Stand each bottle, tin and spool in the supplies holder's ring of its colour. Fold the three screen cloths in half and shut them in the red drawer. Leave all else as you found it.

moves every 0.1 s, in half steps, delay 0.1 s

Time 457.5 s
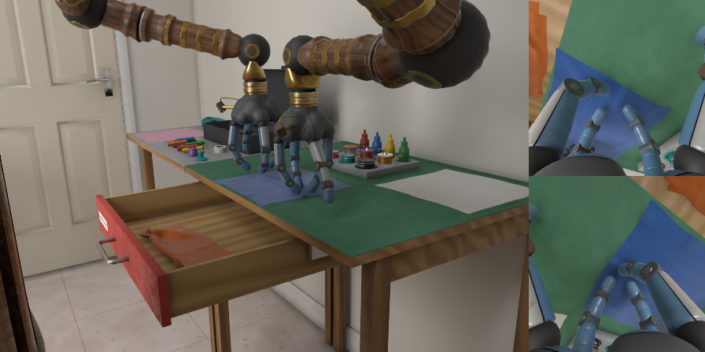C515 R521573499500600501473499596155t500361660i516500680m500536683r485500679e557500399 L495570543500600500473500596160t500639660i530500679m500460679r471500679e395469539

Ri492500497m498495500r507500497
Ri493500497r506500498
Rm498494500
Rm498493499
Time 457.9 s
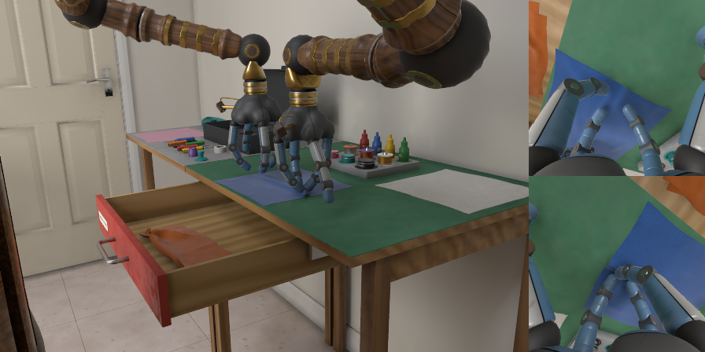C515 R521573499500600502473498596154t500361660i509500678m500535684r491500677e557500399 L495570543500600500473500596160t500639660i530500679m500460679r471500679e395469539

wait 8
Ri505500501m498505500r495500501
hold
Ri505500501m498505500r495500501
Ri505500501m498505499r495500501
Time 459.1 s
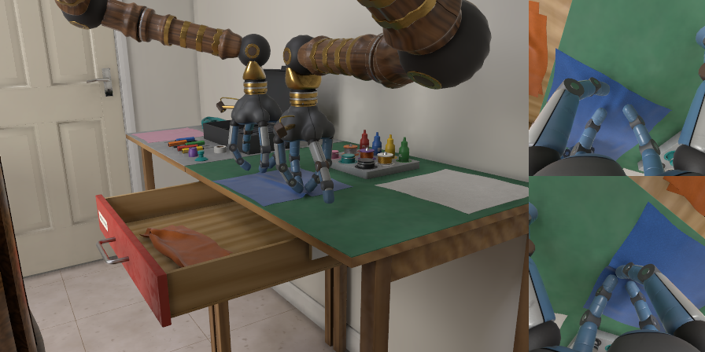C515 R521573499500600502473498596155t500361660i511500678m500536684r489500678e557500399 L495570543500600500473500596160t500639660i530500679m500460679r471500679e395469539

Ri505500500m498505499r495500501
Ri505500500m499505499r495500500
Ri505500500m500500498r495500500
Ri505500500m500497498r495500500
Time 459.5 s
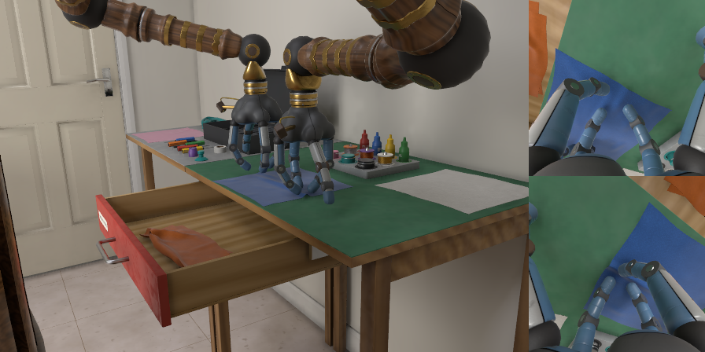C515 R521574498500600501473499596158t500361660i517500678m500538681r483500679e557500399 L495570543500600500473500596160t500639660i530500679m500460679r471500679e395469539

Ri505500500r495500500
Ri505500501m500496499r495500500
hold
hold
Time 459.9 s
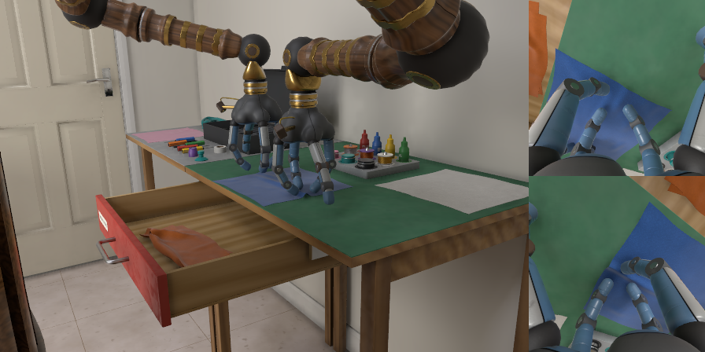C515 R521574498500600501473499596157t500361660i523500678m500538680r478500678e557500399 L495570543500600500473500596160t500639660i530500679m500460679r471500679e395469539

R502496496
R502492496
R500490497
R497488497
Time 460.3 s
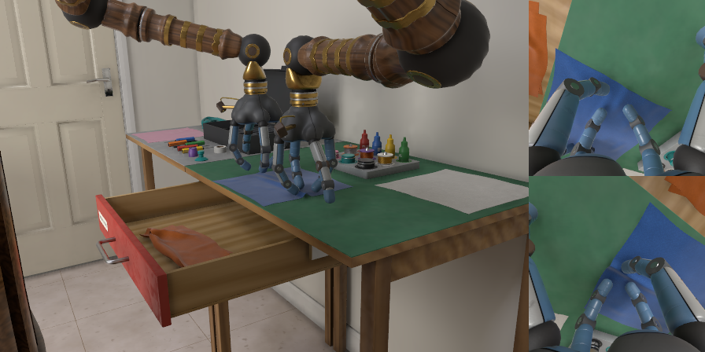C515 R522573498500600500473500596154t500361660i524500679m500535679r476500678e557500400 L495570543500600500473500596160t500639660i530500679m500460679r471500679e395469539

hold
R500496497
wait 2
Rm500505499
Rm500509502
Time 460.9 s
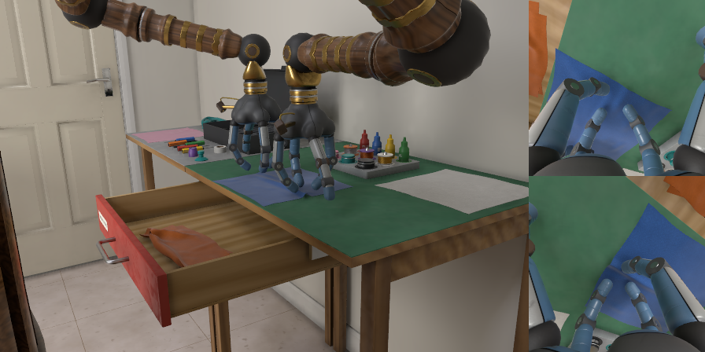C515 R522572498500600500473500596154t500361660i524500679m500535679r476500678e557499400 L495570543500600500473500596160t500639660i530500679m500460679r471500679e395469539

Rm500512503
Rm500512503
Rm500512503
Rm500512502
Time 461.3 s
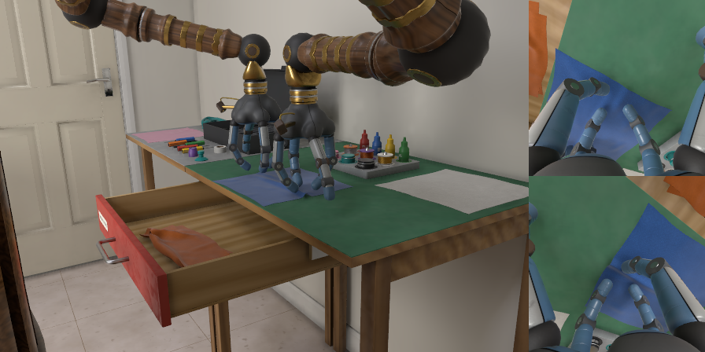C515 R522572498500600500473500596166t500361660i524500679m500546681r476500678e557499400 L495570543500600500473500596160t500639660i530500679m500460679r471500679e395469539

Rm500512502
Rm500512501
Rm500513501
Rm500513500
